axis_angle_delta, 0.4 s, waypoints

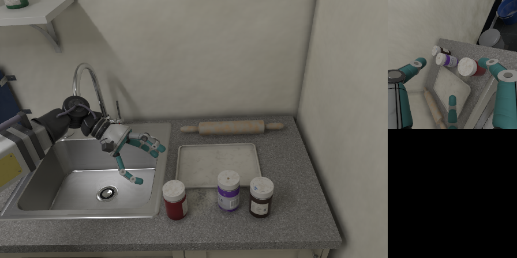R 395 -446 1122, -22 -80 -56, 15 54 -83, 111, tips 0 -64 146, 55 32 146, -55 32 146. Camera -250 -620 1717, 80 6 -60, 2 -100 -6

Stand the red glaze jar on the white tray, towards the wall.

position: -0.2 -0.7 -10.3; rotation: -0.97 0.23 -0.02 0.4; thumb: 0.0 0.1 0.0; index: 0.0 0.0 0.0; middle: 0.0 0.0 0.0
